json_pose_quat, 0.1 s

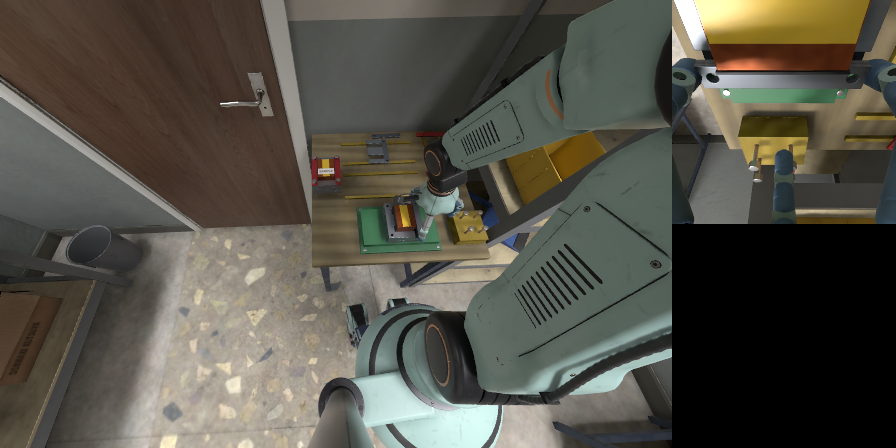R 281 -98 932, -2 -22 -98, 82 -56 11, 112, tips 0 -71 146, 60 34 147, -46 26 148. Base. Camera 33 202 1492, 42 -6 -91, -13 -99 0
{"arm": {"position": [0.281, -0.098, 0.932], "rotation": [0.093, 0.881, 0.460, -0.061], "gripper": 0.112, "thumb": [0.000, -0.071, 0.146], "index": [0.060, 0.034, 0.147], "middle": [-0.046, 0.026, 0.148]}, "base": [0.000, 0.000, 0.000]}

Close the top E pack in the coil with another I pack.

{"arm": {"position": [0.283, -0.094, 0.927], "rotation": [0.090, 0.881, 0.460, -0.065], "gripper": 0.097, "thumb": [-0.001, -0.060, 0.148], "index": [0.049, 0.021, 0.148], "middle": [-0.045, 0.026, 0.148]}}
